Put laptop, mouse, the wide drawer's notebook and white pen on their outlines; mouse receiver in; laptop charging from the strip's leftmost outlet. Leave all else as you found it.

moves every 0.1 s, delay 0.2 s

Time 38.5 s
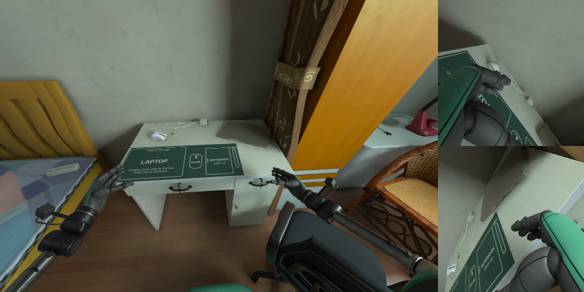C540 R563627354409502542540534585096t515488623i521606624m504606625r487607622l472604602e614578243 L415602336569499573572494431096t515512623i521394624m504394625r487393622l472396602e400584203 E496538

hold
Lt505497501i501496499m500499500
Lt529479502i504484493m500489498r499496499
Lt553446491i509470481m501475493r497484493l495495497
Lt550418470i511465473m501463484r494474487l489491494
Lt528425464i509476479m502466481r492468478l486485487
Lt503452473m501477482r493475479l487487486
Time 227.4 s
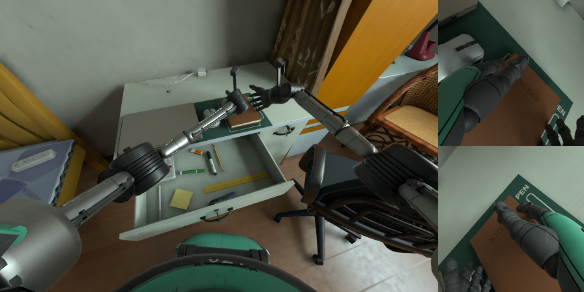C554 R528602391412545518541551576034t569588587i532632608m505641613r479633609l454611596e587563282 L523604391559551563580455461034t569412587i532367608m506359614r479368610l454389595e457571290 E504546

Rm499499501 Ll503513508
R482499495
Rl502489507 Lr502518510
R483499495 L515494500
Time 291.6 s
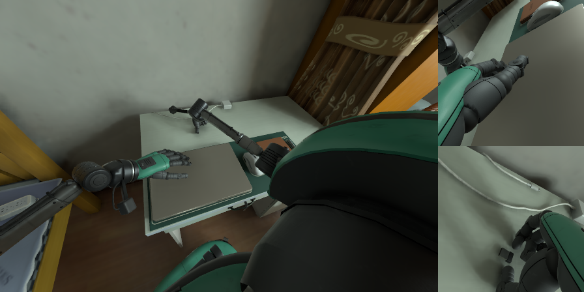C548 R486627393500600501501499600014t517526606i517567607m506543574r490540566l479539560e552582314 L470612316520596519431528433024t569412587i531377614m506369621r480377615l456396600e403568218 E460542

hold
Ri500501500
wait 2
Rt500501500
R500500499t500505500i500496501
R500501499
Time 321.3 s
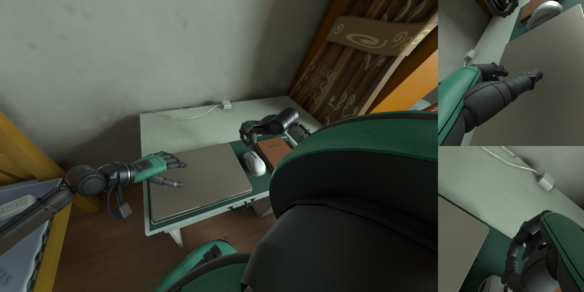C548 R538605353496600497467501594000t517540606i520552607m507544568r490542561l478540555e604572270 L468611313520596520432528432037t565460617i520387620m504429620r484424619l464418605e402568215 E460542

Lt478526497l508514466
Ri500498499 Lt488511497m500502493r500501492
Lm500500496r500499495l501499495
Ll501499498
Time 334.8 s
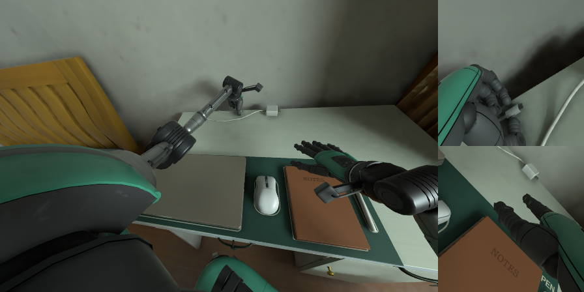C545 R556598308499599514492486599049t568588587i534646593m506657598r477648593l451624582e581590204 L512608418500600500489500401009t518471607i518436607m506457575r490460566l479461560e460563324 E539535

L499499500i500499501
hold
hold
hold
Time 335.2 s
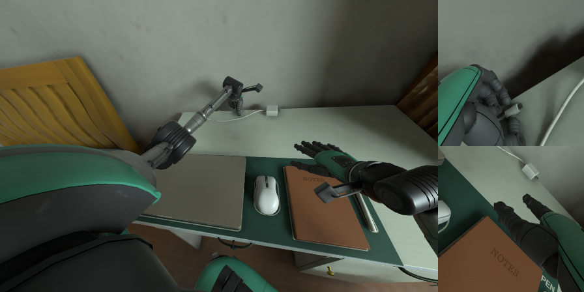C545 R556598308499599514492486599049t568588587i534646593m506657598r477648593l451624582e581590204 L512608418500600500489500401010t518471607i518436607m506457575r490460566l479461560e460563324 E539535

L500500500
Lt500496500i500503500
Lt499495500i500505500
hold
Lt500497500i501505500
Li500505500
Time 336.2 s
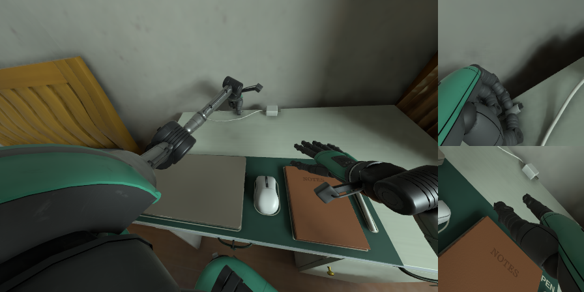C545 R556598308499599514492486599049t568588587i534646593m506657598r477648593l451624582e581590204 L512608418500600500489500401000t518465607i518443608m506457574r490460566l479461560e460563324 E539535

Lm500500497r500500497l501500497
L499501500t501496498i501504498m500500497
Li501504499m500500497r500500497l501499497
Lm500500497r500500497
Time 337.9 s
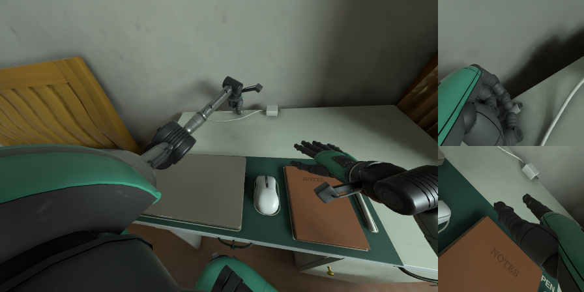C545 R556598308499599514492486599049t568588587i534646593m506657598r477648593l451624582e581590204 L512608418500600500489500401000t519464605i518444608m506456565r490458558l479459552e460563324 E539535

L499492500t501486493i504515490m500499499
L500489498
L500488497
hold
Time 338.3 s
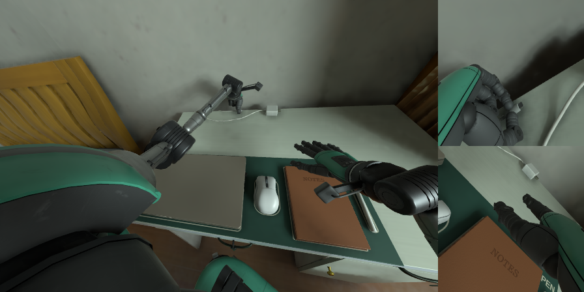C545 R556598308499599514492486599049t568588587i534646593m506657598r477648593l451624582e581590204 L512606418500600500489500401000t519463606i518444608m506455564r490457557l478458552e460563324 E539535

L499498499
hold
hold
hold
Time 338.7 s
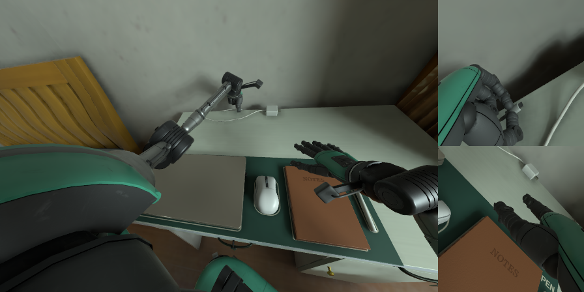C545 R556598308499599514492486599049t568588587i534646593m506657598r477648593l451624582e581590204 L512604417500600500489500401000t519463606i518444608m506455563r490457557l478458552e459563324 E539535

hold
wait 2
Lt500487493i503516489m500500499r500500499l500500499
hold
hold
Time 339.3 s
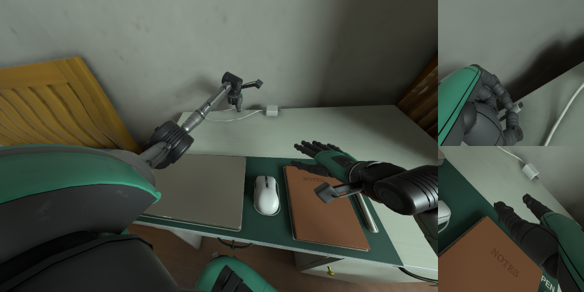C545 R556598308499599514492486599049t568588587i534646593m506657598r477648593l451624582e581590204 L512604417500600500489500401000t519463606i518444608m506455563r490457557l478458551e459563324 E539535

hold
hold
R488498499501498500500i500497504m500497504r500497504l500497504 L498486489
R477497498502496500500i499492510m500491510r501491510l502493508 L493475478
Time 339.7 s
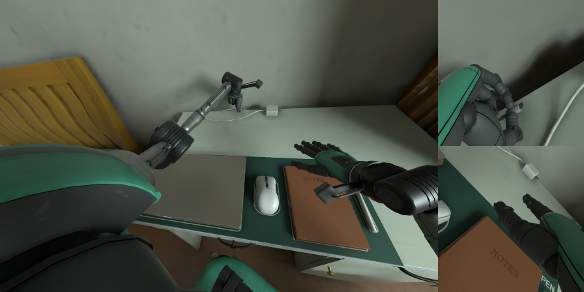C545 R556598308499599514492486599049t568588587i534646593m506657598r477648593l451624582e581590204 L512604417500600500489500401000t518463606i520444609m506455563r490457556l478458551e459563324 E539535

R470496497502494501500i499489512m500488513r501489512l502491510 L479474473501500499500
R470496497502494501500m500489510r501488511l502491509 L466481475501500497500
R471497498502494501500i499491507m500486511r502484512l503487510 L456488478500501496500
R472497498502495500500i498487509m500491507r501494505l502493505 L452492480500502496500i503516488
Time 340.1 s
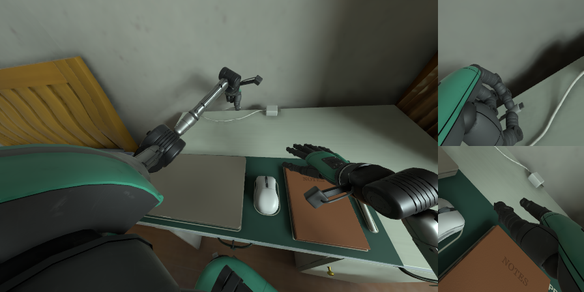C545 R547596307498599516486484598039t568588587i533637604m506647609r478639604l453616591e578592206 L507596409501600501489501401000t518463606i520444609m506455563r490457556l478458551e444566322 E539535

R471497497502495501500i499495503m500491507r501491506l501495503 L450493480500501496500
R471496497502495501500i499497502m500499501r500499501l501500500 L449493480501501496500
R472496497502494501500i500498502m500498501r500497502l501498501 L450493481501501496500e443480475
R472496498502494500500t498502499i499494504m500496502r501495503l501497502 L453493481501502496500e452485472
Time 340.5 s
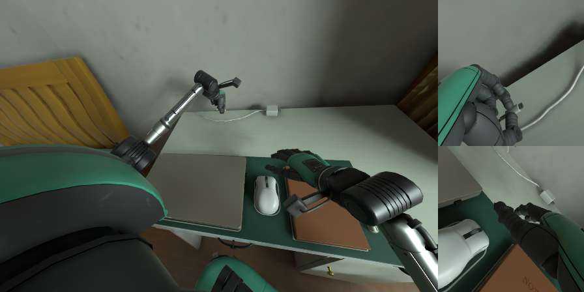C545 R535595306495598519479481596028t568588587i532627611m506635618r480626613l455607598e575593207 L488592401507600503488504401000t518463606i518444609m506455562r490457556l478458551e421564313 E539535

R472497498502495501500t497502499i499492505m500493504r501492504l501495503 L454493480500502495500e463498466
R472497498502495501500t497502499m500491505r501493504l501494503 L453495479500502495500t502488494e474513461
R472497497502494501500t502498500i500501499m500499500r500502499l499500500 L452497478501501496500
R472497497502494500500m500502499 L452501475501501496500
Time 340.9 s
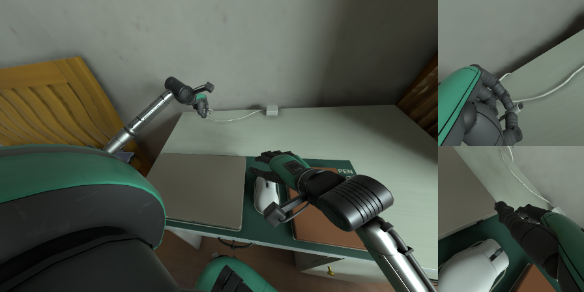C545 R523594305493597521472478593021t566590586i531621615m506630621r480620617l456603601e571594210 L468589393514599505486507401000t518463606i518444609m506455562r490457556l478458551e405563300 E539535

R471497498502495501500m500504498 L453504472501501496500
R471497499502495501500i500501500l500501499 L454505470501501496500
R471500499502494501500 L455506470501501496500
R472502500503494500500 L455506470501502495500
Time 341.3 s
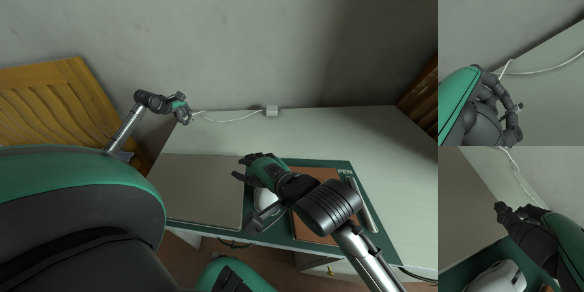C545 R511593304490597523465475590024t568587586i531623614m506631621r480623615l455604600e567595213 L450590383520598507485510402000t518463606i518444609m506455562r490457556l478458551e401573280 E539535

R473505502502494500500 L456507470501502495500
R473508504501494501500 L456507470501501496500
R474510505500494501500 L456507470501501496500
R475512505500494500500 L456506470501502495500t501488495i504516487
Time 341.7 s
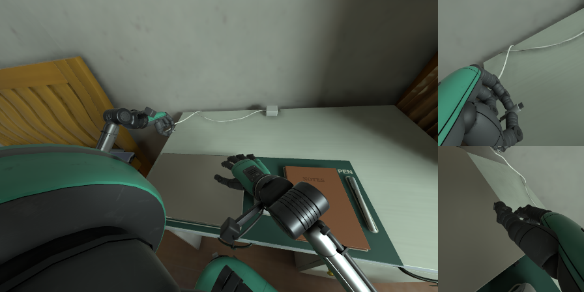C545 R500594305488596525457472586025t569587586i531623614m506631621r480623615l456604600e563596215 L432592370527596509483513402000t518463606i518444609m506455562r490457556l478458551e402579263 E539535

R476513506500494500500 L457506470501502495500
R476514507500495500500 L457506471501501495500
R476514507500495500500 L457506471501501495500
R477512506500494500500 L458506472501501496500
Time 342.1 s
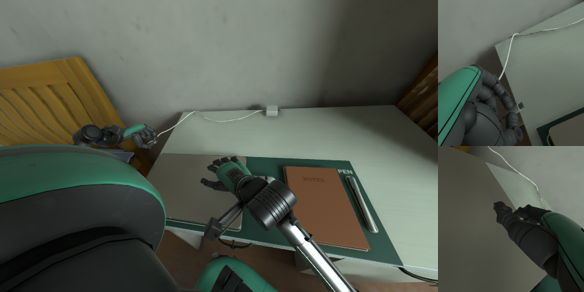C545 R489599307486596524450473582025t569587586i531623614m506631621r480623615l456604600e558595219 L414595358533594510482517403000t518464606i519444608m506455562r490457556l478458551e404581250 E539535

R485508504 L473504481501501497500
L489501492
R500500500
L501499500499500501500
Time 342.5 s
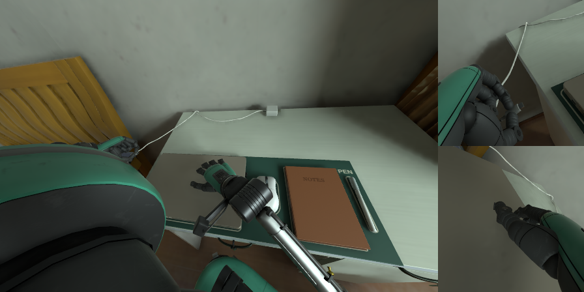C545 R482604310485596522445473579025t569587586i531623614m506631621r480623615l456604600e555595221 L400597349538592512482520404000t518464606i519444608m506455562r490457556l478458551e405581246 E539535

hold
L500500500
hold
hold
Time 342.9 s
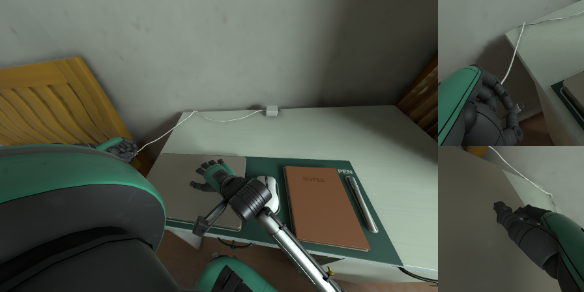C545 R482604310485596523445473579025t569587586i531623614m506631621r480623615l456604600e555595221 L400597349538592511482519403000t518464606i519444608m506455562r490457556l478458551e405581246 E539535

R500499500
hold
hold
hold
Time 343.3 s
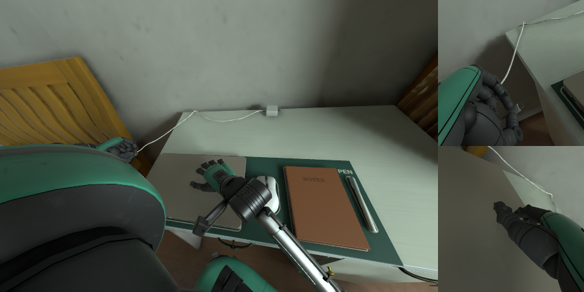C545 R482603310485596523445473579025t569587586i531623614m506631621r480623615l456604600e555595221 L400597349538592511482519403000t518464606i519444608m506455562r490457556l478458551e405581246 E539535

hold
hold
Lt500488495i504517486
hold
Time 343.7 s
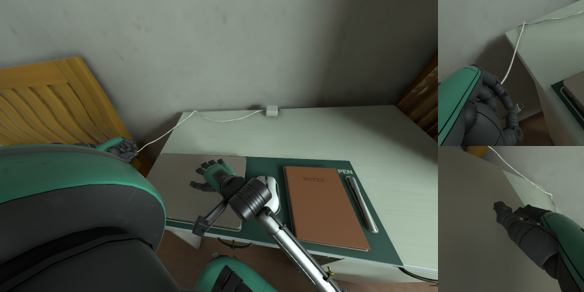C545 R482603310485596523445473579025t569587586i531623614m506631621r480623615l456604600e555595221 L400597349538592511482519403000t518464606i519444608m506455562r490457556l478458551e405581246 E539535

hold
hold
hold
hold
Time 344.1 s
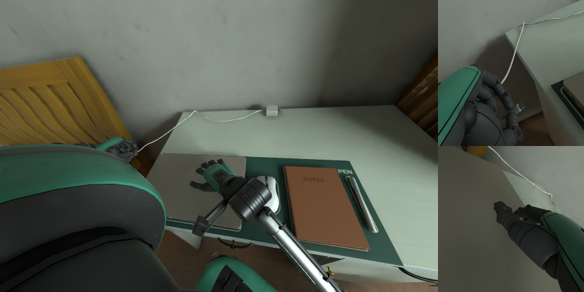C545 R482603310485596523445473579025t569587586i531623614m506631621r480623615l456604600e555595221 L400597349538592511482519403000t518464606i519444608m506455562r490457556l478458551e405581246 E539535

hold
hold
R500504499
R500509499
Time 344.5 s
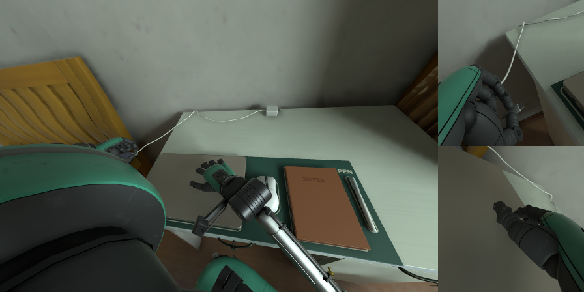C545 R482603310485596523445473579025t569587586i531623614m506631621r480623615l456604600e555595221 L400597349538592511482519403000t518464606i519444608m506455562r490457556l478458551e405581246 E539535

R501513499
R501513499
R502513498
R503512498m500497502
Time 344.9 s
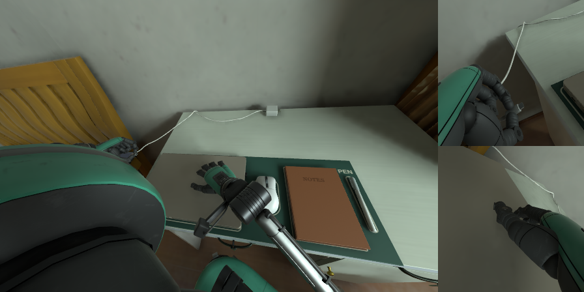C545 R482607309484596523445472579026t569587586i531623614m506633620r480623615l456604600e555596219 L400597349538592511482519403000t518464606i519444608m506455562r490457556l478458551e405581246 E539535

R504512498m500495503r500498501
R504513498i500497501m500492505
R505514498i500496502m499491506r500495503 L500500501
R505515498i500494503m499489507
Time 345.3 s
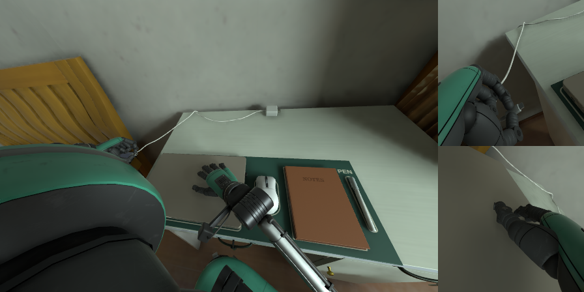C545 R482609309483595526446469578029t569587586i531626612m506637616r480627613l456604600e557597217 L400597349538592511482519403000t518464606i519444608m506455562r490457556l478458551e405581246 E539535

R505514498i499493504m499486508r500492504
Ri499492505m499484509r499491505
Ri499491505m499482510r499490506
Ri499490506m499481510r499489506
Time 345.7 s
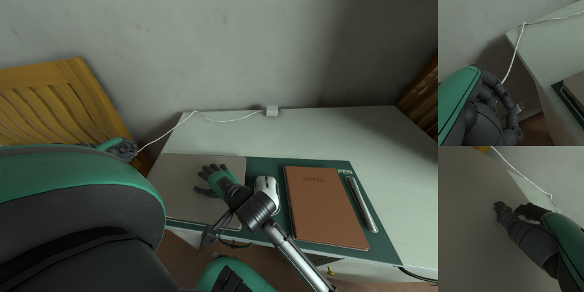C545 R483609309482594527445467577031t569587586i532627611m506639616r480628612l456604600e558597216 L400597349538592511482519403000t518464606i519444608m506455562r490457556l478458551e405581246 E539535

Ri499489506m499480511r500488507
R504515499i499489506m499479511 Lt500489496i504517485
R503517499494501497500i499489506m499478511r500488507
R503518499i499489506m498477511r500488506
R503519499m498477511r500488506
R503520499i499489506m499476511r500488506
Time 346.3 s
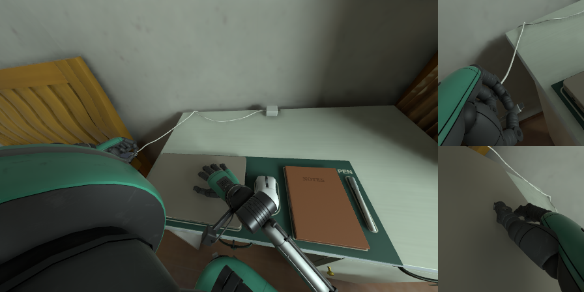C545 R482609310481594529446465577028t569587586i531624613m506635618r480625614l456604600e557597216 L400597349538592511482519403000t518464606i519445608m506455562r490457556l478458551e405581247 E539535

Rm499476511r500488506
R504521498m499475511r501488506
Ri499489505m499475512
Rm499474512r501488506
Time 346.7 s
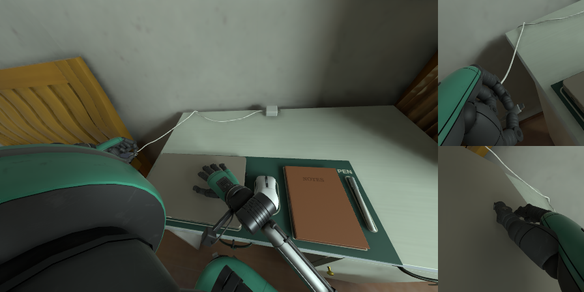C545 R482609310480593530446464576026t569587586i531623614m505634618r479624615l456604600e557597216 L400597349538592511482519403000t518464606i519445608m506455562r490457556l478458551e405581247 E539535

hold
Rm499473511r501488506
Ri499490505
Rm499472511r502488505
L507503501501501503500
Rm500472511 L517506501502502508500
Rm500471511 L524507500502503512500
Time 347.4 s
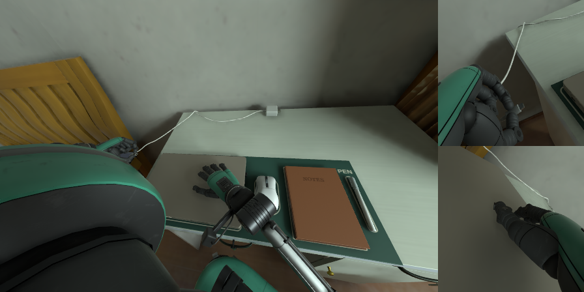C545 R482609310480593531446463576025t569587586i531622614m505633619r479623615l456604600e557597215 L400597349537592511482519404000t518464606i519445608m506455562r490457556l478458551e405581246 E539535

L525507500503503512500
Rm500471512 L524507500503502511500
Ri499491505m499470512r502490505 L523507500503502510500
L519506500502502508500
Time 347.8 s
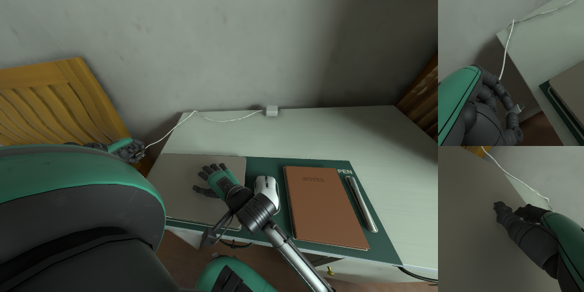C545 R482609310480593531446463576025t569587586i531622614m505633620r480622615l456604600e557597215 L409600349523596513475519405000t518464606i519445608m506455562r490457556l478458551e408582242 E539535

L514504500501501505500
Ri499491505m500469512 L511503500500500504500
Rr502491505 L510504499500500503500
Ri499492504m500468512 L510504499501500503500
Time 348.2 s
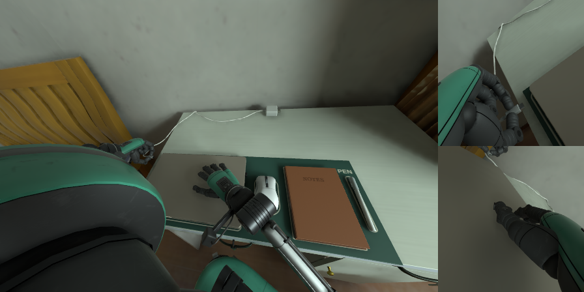C545 R482609310480593531446463576025t569587586i531622615m505633620r480622615l456604600e557597215 L415602348513598516472519406000t518464606i519445608m506455562r490457556l478458551e409583239 E539535

L510503499501500503500
Ri499492504r501491505 L507502500
Rm499467512
hold
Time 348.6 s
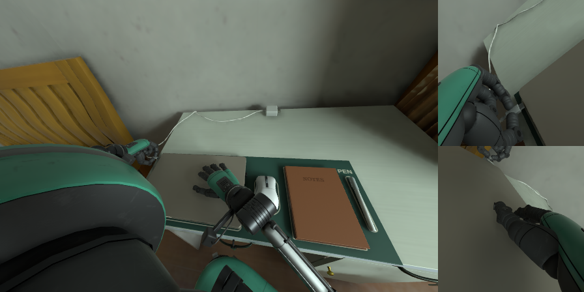C545 R482609310480593531446463576025t569587586i531622615m506633620r480623616l456604600e557597215 L419603348509598517471518406000t518464606i519445608m506455562r490457556l478458551e411583238 E539535

L500501501
Rm499466512
Ri499492503
Rr501491504
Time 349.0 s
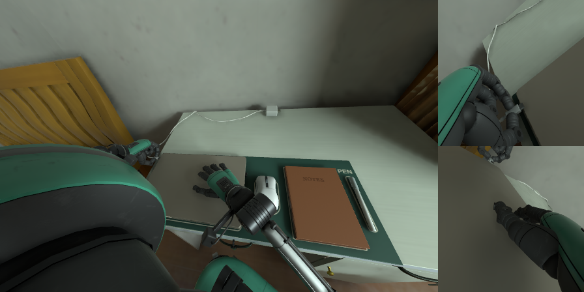C545 R482609310480593531446463576025t569587586i531622615m506632620r480623616l456604600e557597215 L420603348509598517471519406000t518464606i519445608m506455562r490457556l478458551e411583237 E539535

Rm499465512
Ri499493503 L500501502
Rr502492504 L500502502
Ri500494504
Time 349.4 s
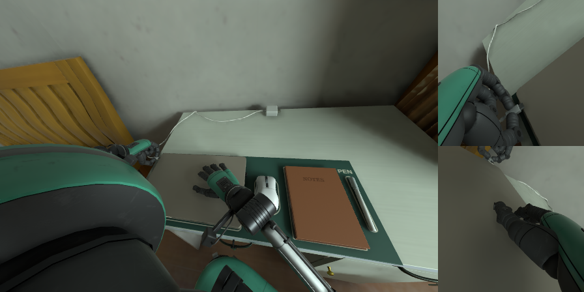C545 R482609310480593531446463576025t569587586i531621614m505632620r480622616l456604600e557597215 L420603348509598517471518406000t518464606i519445608m506455562r490457556l478458551e411583238 E539535

hold
Rm500465512
Ri500494503r501493503
hold
L500502502
hold
Ri499495503 L501502501
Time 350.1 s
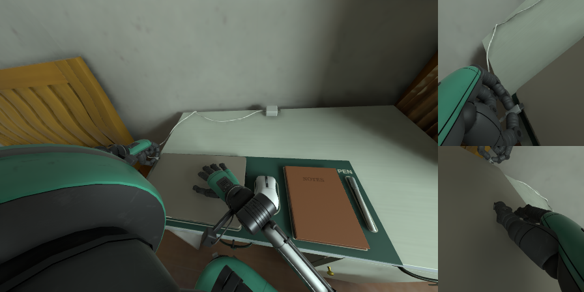C545 R482609310480593531446463576025t569587586i531622615m506632620r480622615l456604600e557597215 L420604348509598517471518406000t518464606i519445608m506455562r490457556l478458551e411583238 E539535

hold
Rr501494504 L500501501
hold
hold
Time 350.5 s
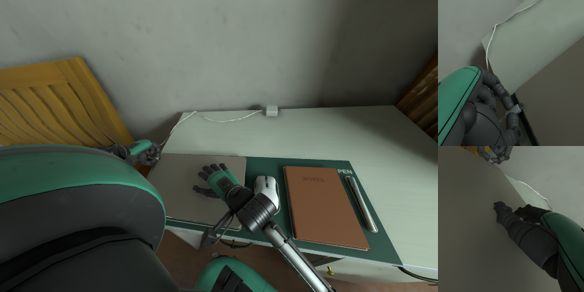C545 R482609310480593531446463576025t569587586i531622614m506632620r480623615l456604600e557597215 L420604348509598517471519406000t518464606i519445608m506455562r490457556l478458551e411583238 E539535

Ri499495502 L500500501499499501500
Rr501493503 L499499501
L496499501499499501500
Rm499464512 L493500501
Rr501494503 L495503501500500501500
